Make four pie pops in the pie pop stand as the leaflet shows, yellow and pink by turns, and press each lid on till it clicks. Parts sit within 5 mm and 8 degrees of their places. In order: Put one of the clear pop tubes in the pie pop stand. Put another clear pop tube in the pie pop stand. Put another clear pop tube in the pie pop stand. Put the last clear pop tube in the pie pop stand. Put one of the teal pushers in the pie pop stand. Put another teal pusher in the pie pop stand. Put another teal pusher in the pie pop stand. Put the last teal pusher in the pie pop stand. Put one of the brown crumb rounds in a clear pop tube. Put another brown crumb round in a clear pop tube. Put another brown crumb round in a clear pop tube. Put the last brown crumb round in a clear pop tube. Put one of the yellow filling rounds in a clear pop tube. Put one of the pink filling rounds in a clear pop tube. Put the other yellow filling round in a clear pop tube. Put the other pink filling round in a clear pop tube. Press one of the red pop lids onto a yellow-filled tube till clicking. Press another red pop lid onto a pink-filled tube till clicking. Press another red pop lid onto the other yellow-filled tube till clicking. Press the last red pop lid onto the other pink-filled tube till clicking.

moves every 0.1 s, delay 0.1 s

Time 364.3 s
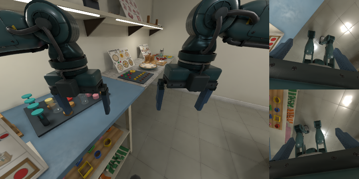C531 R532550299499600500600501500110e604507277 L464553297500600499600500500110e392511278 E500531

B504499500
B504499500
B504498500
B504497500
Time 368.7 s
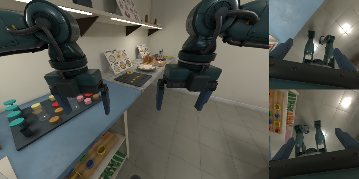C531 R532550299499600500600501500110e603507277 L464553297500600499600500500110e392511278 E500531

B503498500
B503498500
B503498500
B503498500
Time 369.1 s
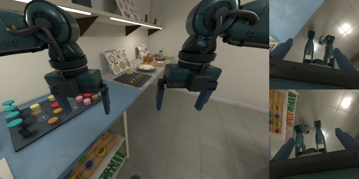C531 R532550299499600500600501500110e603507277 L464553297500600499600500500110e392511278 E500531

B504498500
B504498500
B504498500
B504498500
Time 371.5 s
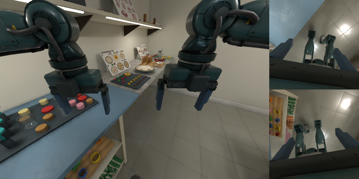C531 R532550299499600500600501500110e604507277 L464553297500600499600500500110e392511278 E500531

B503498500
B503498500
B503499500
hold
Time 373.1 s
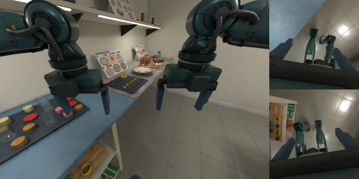C531 R532550299499600500600501500110e603507277 L464553297500600499600500500110e392511278 E500531

B544476500
B533482500
B519490500
hold
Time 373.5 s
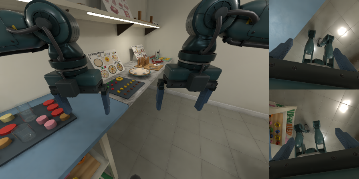C531 R532550298499600500600501500110e603507277 L464553297500600499600500500110e391511277 E500531

hold
hold
hold
hold
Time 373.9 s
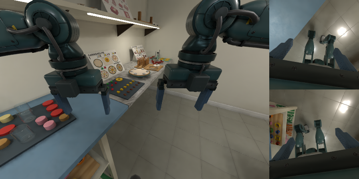C531 R532550299499600500600501500110e603507277 L464553297500600499600500500110e392511278 E500531

hold
hold
R500499500 L500499500
R500495500e500495500 L500495500e500495500
R500488500e500488500 L500488500e500488500
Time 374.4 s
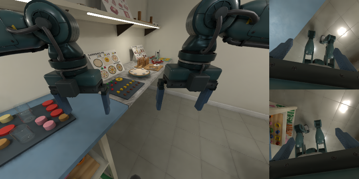C531 R532550299499600500600501500110e603507277 L464553297500600499600500500110e392511278 E500531

R500482500e500481500 L500482500e500481500
R500477500e500478500 L500477500e500478500
R500473500e499476500 L500473500e501476500
R500473500e499476500 L500473500e501476500
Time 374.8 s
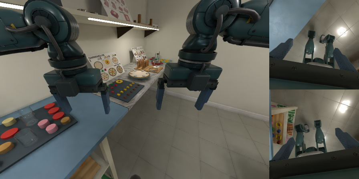C531 R532549299499600500600501500110e603507277 L464552297500600499600500500110e392511278 E500531

R500475500e500477500 L500475500e501476500
R500477500e500477500 L500477500e500477500
R500478500e500477500 L500478500e500477500
R500479500e500477500 L500478500e500478500
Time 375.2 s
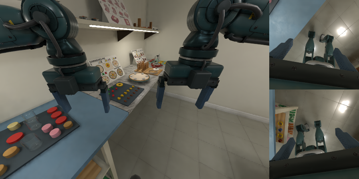C531 R532548299499600500600501500110e603507277 L464551297500600499600500500110e392510278 E500531

R500479500e500478500 L500478500e500478500
R500477500e500478500 L500477500e500478500
R500478500e500478500 L500478500e500478500
R500478500e500478500 L500478500e500478500
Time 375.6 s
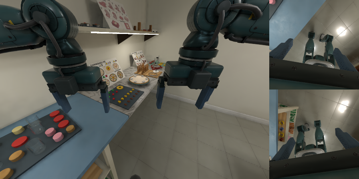C531 R532548299499600500600501500110e603507277 L464551297500600499600500500110e392510278 E500531

R500478500e500478500 L500479500e500478500
R500478500e500478500 L500478500e500478500
R500479500e500478500 L500479500e500478500
R500483500e501480501 L500483500e500480501
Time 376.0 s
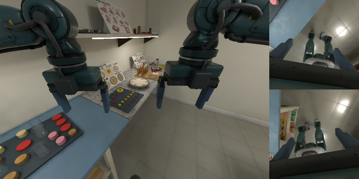C531 R532548299499600500600501500110e603507277 L464551297500600499600500500110e392510278 E500531

R500489500e501485501 L500490500e499485501
L500496500
hold
hold
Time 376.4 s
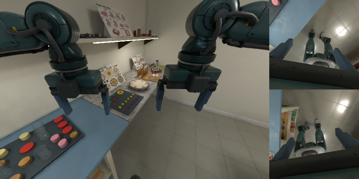C531 R532550299499600500600501500110e604508277 L464553297500600499600500500110e392511278 E500531

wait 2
E502500
E517502
E544504
E577508
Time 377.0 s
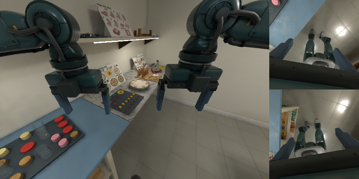C531 R534550297499600500600501497110e605508274 L466553298500600499600500497110e393511281 E502531

E609511
E635514
E652515
E658516
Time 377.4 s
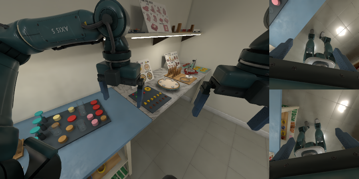C534 R566549270499600501584501446110e616506214 L508551305500600499584500446110e437509327 E533534

E652515
E636514
E610511
E576508
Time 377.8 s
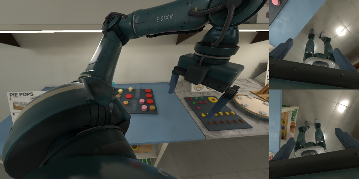C537 R580547229500600501545501410110e593505155 L548550289500600499544500410110e499508345 E564537

hold
hold
hold
hold
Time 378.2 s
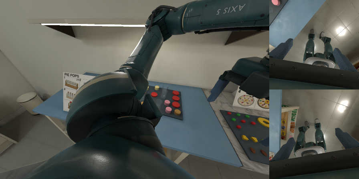C538 R579547213500600501526501403110e578504138 L560550278500600499526500403110e522508343 E575539

hold
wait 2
B500501501
B501503505
B502504509
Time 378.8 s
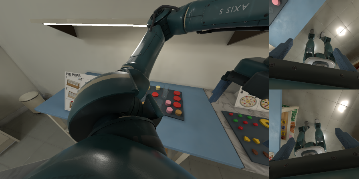C538 R579547213500600501526501403110e577504138 L560549278500600500526500403110e523508343 E575539

B503504509
B502502505
B501501502
hold
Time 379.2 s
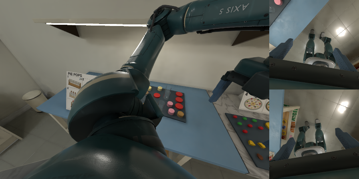C538 R579547213500600501526501403110e577504138 L560549278500600499526500403110e523508343 E575539

B500501502
B501502503
B501502504
B502502505
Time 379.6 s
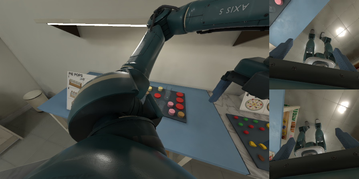C538 R579547213500600501526501403110e577504138 L560549278500600499526500403110e523508343 E575539

B502502506
B502503507
B502503507
B502504507
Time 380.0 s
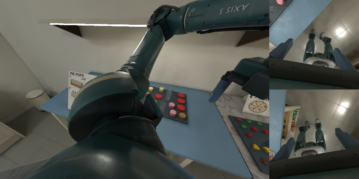C538 R579547213500600501526501403110e577504138 L560549278500600499526500403110e523508343 E575539

B502504508
B502504508
B503504509
B503504509
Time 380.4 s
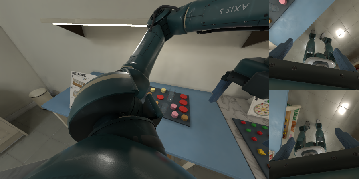C538 R579547213500600501526501403110e578504138 L560549278500600499526500403110e523508343 E575539

B503504509
B503504509
B503504509
B502504509
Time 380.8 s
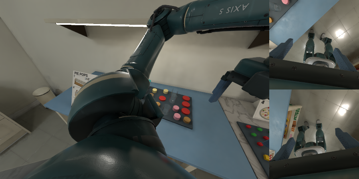C538 R579547213500600501526501403110e577504138 L560549278500600499526500403110e523508343 E575539

B502504509
B502504509
B503504508
B503504507
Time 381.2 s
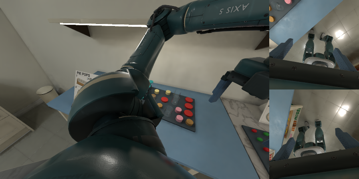C538 R579547213500600501526501403110e577504138 L560549278500600499526500403110e523508343 E575539

B502503506
B501503506
B501502506
B502502505
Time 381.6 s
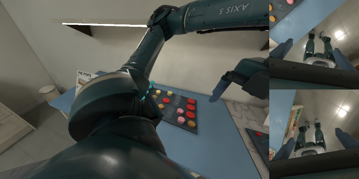C538 R579547213500600501526501403110e578504138 L560549278500600499526500403110e523508343 E575539

B502502504
B501502503
L500500500
hold
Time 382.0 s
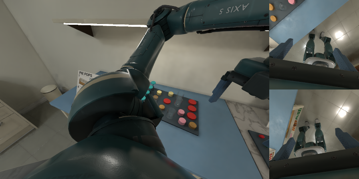C538 R579547213500600501526501403110e578504138 L560549278500600499526499403110e523508343 E575539

hold
hold
hold
hold
hold
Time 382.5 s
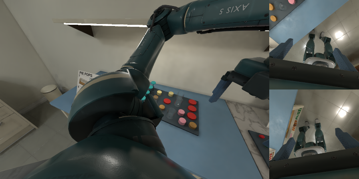C538 R579547213500600501526501403110e577504138 L560549278500600499526500403110e523508343 E575539

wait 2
L502501502499499500500
L504504505497498500500e499510506
L507507509496497499500e498517510
L509510513495496499500e496522513
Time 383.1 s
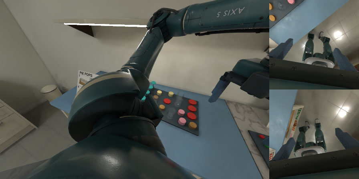C538 R579547213500600501526501403110e577504138 L561551280500600496528496404110e522511345 E575539

L511513518493493498500e492529516
L513517524493491498500e488533518
L512521530493489498500e483536518
L511525535494487499500e478537518
